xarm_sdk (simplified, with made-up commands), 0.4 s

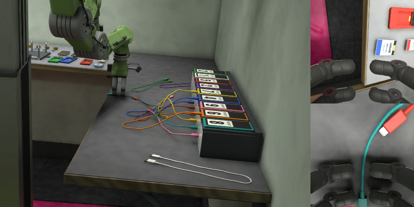R 274 272 1, 0 0 -100, -8 -100 0, 15, tips 18 -16 130, 18 16 130, -18 15 130, -18 -16 130. L 158 661 124, 7 40 -92, 15 90 40, 16, tips 19 15 130, 18 -16 130, -18 -16 130, -18 16 130. Base. Camera 190 -1385 523, 14 94 -31, 99 -12 8
right.set_servo_cartesian([274.3, 272.1, 0.9, 180.0, -0.2, -4.6])
right.set_gripper_position(104)
right.move_thumb(18.0, -15.8, 130.4)
right.move_index(18.4, 15.7, 130.4)
right.move_middle(-18.4, 15.2, 130.5)
right.move_ring(-18.4, -15.5, 130.5)
left.set_servo_cartesian([158.2, 661.5, 123.8, 156.3, 0.1, 170.2])
left.set_gripper_position(105)
left.move_thumb(18.8, 15.5, 130.2)
left.move_index(18.4, -16.1, 130.3)
left.move_middle(-18.4, -15.6, 130.3)
left.move_ring(-18.4, 16.3, 130.1)
base.move(0.0, 0.0, 0.0)

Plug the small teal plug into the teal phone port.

right.set_servo_cartesian([275.0, 271.8, -4.1, 179.9, -0.3, -4.7])
right.set_gripper_position(93)
right.move_thumb(18.0, -13.6, 130.3)
right.move_index(18.4, 13.1, 130.3)
right.move_middle(-18.4, 12.7, 130.4)
right.move_ring(-18.4, -12.8, 130.3)
left.set_servo_cartesian([158.2, 661.7, 123.6, 156.3, 0.1, 170.2])
left.set_gripper_position(106)
left.move_thumb(18.8, 15.4, 130.2)
left.move_index(18.4, -16.3, 130.4)
left.move_middle(-18.4, -16.1, 130.5)
left.move_ring(-18.4, 16.8, 130.4)
base.move(0.1, 0.0, 0.0)
